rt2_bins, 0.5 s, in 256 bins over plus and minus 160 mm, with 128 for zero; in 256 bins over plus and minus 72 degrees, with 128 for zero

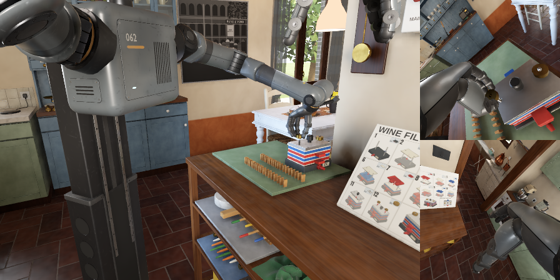R 554 -145 522, 0 0 -100, 100 0 0, 96, tips 17 -13 122, 29 106 123, 6 107 125, -18 107 121. L 436 579 167, 0 -1 -100, 78 -63 0, 22, tips 17 -28 123, 25 -66 125, 6 -66 124, -14 -60 121. Base. Camera 569 -582 499, -42 86 -30, 90 43 -3

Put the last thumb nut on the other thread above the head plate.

0 128 128 128 128 128 128 0 128 128 128 128 128 128 128 128 128 128 128 128 129 128 119 128 128 128 237 128 128 128 128 128 128 128 128 128 128 128 128 128 128 128
